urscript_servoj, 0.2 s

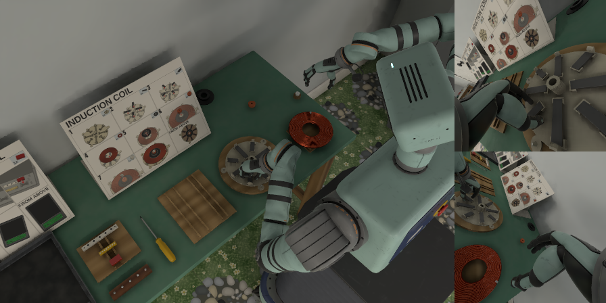R joints 67 90 -70 129 -123 48 -161, 434 -239 966, 0 0 -100, 82 57 0, 59, tips 13 4 105, 20 75 105, 5 75 105. L joints 19 5 -42 108 29 -142 134, 391 87 788, 0 -1 -100, -74 -68 1, 16, tips 13 -20 105, 12 -61 105, 6 -37 61. Torso joints 258. Base. Camera -51 561 1960, 41 -35 -84, -65 -76 0
servoj([1.1663, 1.5624, -1.2163, 2.2456, -2.1543, 0.8455, -2.8159]) # right
rq_move(69) # right
set_thumb([0.013, 0.004, 0.105]) # right
set_index([0.020, 0.075, 0.105]) # right
set_middle([0.005, 0.075, 0.105]) # right
servoj([0.3273, 0.0945, -0.7267, 1.8832, 0.5020, -2.4706, 2.3413]) # left
rq_move(205) # left
set_thumb([0.013, -0.020, 0.105]) # left
set_index([0.012, -0.061, 0.105]) # left
set_middle([0.006, -0.037, 0.061]) # left
set_torso([0.258])
set_base([0.000, 0.000, 0.0000])

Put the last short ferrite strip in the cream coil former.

servoj([1.1496, 1.5403, -1.2267, 2.2375, -2.1614, 0.8228, -2.8360]) # right
rq_move(66) # right
set_thumb([0.013, 0.003, 0.105]) # right
servoj([0.3210, 0.0649, -0.6999, 1.9111, 0.5027, -2.5165, 2.3222]) # left
rq_move(203) # left
set_index([0.013, -0.061, 0.105]) # left
set_middle([0.006, -0.037, 0.062]) # left
set_base([0.000, 0.000, -0.0002])
